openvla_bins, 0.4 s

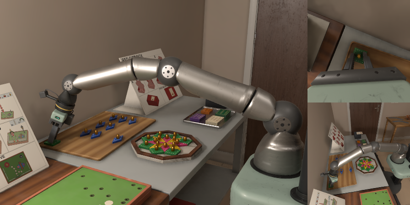R -380 131 1297, -40 88 27, 2 -28 96, 26. Camera 526, 1 -96 -28

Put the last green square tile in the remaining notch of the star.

128 126 128 128 128 128 0
